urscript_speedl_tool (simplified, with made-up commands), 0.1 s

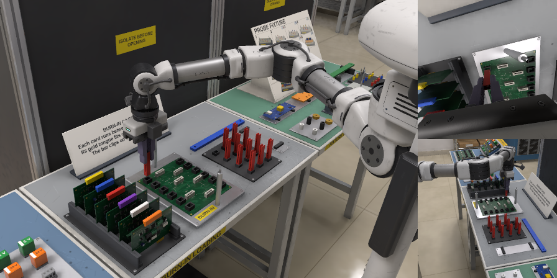R -135 640 942, 0 100 -1, 66 0 75, 14. Base. Camera 737, 2 52 85, 100 -5 0

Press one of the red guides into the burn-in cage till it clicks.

speedl(in_tool([0.002, -0.003, 0.014, 0.00, 0.00, 0.00]), a=5)
rq_move(254)
set_base([0.000, 0.000, 0.00])
